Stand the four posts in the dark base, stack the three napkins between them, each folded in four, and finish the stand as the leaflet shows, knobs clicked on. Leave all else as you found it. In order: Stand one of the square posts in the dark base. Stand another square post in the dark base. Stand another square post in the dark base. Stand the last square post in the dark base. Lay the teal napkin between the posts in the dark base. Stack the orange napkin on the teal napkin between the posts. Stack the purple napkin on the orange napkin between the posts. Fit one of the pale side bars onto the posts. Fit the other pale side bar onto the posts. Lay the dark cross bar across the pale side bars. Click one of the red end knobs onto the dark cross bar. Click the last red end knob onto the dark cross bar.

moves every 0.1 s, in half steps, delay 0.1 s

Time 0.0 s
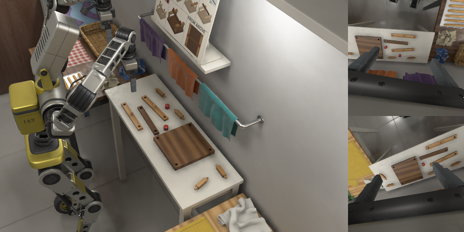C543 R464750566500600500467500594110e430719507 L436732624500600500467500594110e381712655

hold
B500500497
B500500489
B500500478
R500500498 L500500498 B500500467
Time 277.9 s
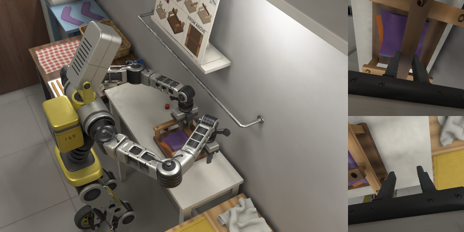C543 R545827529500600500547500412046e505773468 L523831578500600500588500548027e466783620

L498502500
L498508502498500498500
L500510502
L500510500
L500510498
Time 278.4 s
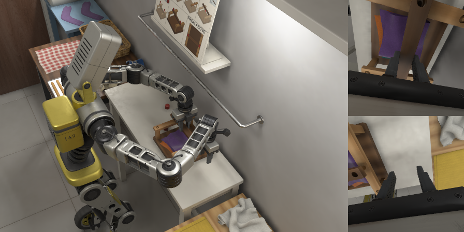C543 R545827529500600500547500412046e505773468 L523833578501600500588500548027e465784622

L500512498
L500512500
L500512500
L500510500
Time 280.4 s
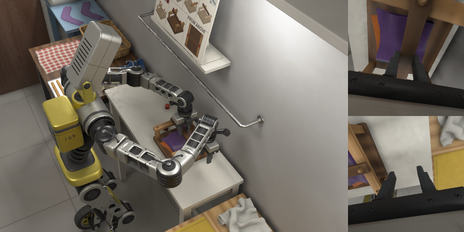C543 R545827529500600500547500412046e505773468 L523839578500600500588500548027e465787621

hold
hold
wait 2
L500492500
L500482500
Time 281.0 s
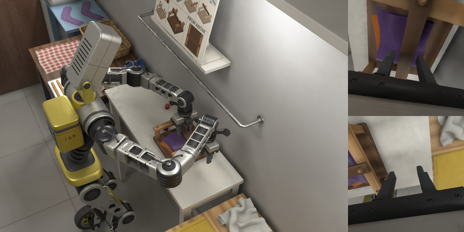C543 R545827529500600500547500412046e505773468 L523839578500600500588500548046e465787621

L500472500
L500466500
L500468500498500500500
L497476504496500497500
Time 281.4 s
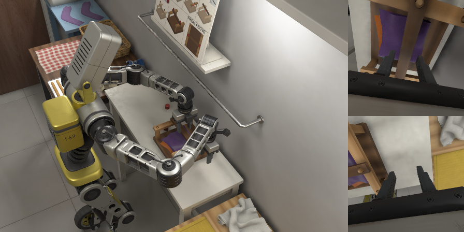C543 R545827529500600500547500412046e505773468 L523832578501600500588500548046e465785621

L490484517492500497500
L479488533489500494500
L467492550487500492500
L459494561485500492500
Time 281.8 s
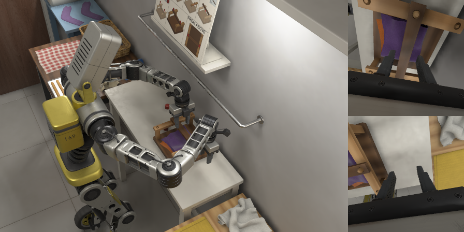C543 R545827529500600500547500412046e505773468 L520829583504600493588499547046e464785630

L457494562485500494500
L457498560486500496500e450516584
L457504560487500494500
L457512560487500494500
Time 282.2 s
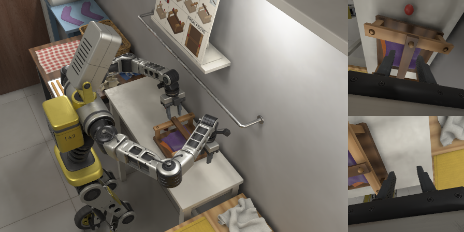C543 R545827529500600501547501412046e505773468 L511828596510598483588500548046e454789650

L459520559489500494500
L462526555489500494500
L468532542489500494500
L478534527488500496500
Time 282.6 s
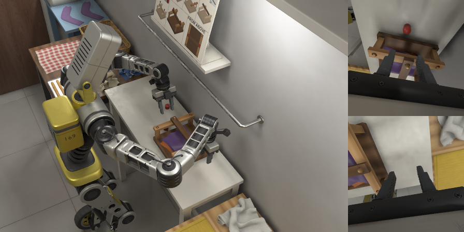C543 R545827529500600500547500412046e505773468 L502833609515595474588499548046e440796665

L488534512
L495536503498500500500
L498540498
L498542498
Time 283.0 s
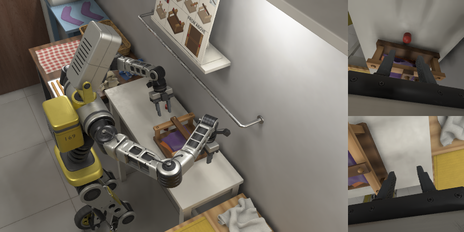C543 R545827529500600500547500411046e505773468 L500841611516594470588500548046e433801668

L498542500
L500540500
L500532500
L500522498
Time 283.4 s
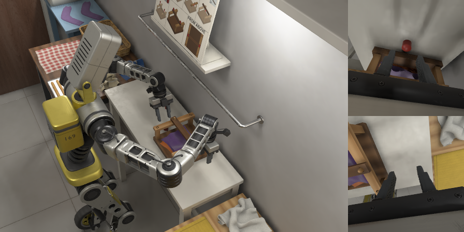C543 R545827529500600500547500411046e505773468 L499849611516594470588500548046e431805668

L500512498
hold
hold
hold
L500504500
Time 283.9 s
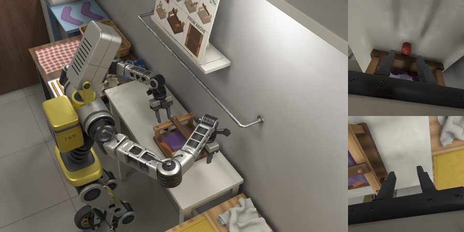C543 R545827529500600500547500412046e505773468 L499852611516594470588500548046e431807667

L502510498
L503516494
L503520492
L505526493
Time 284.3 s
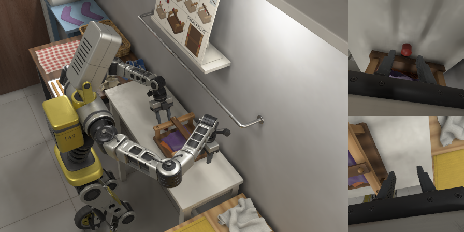C543 R545827529500600500547500412046e505773468 L500854610516594470588500548046e431808667

L505528493
L503526492500502500500
L503522492
L503518494
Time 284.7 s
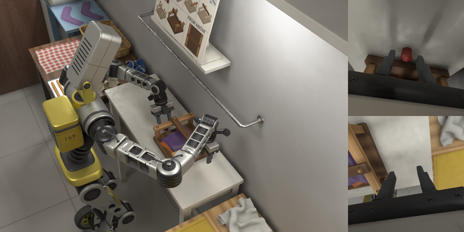C543 R545827529500600500547500412046e505773468 L501860608516594470588500547046e432810665

L503512496
L502506498
hold
hold
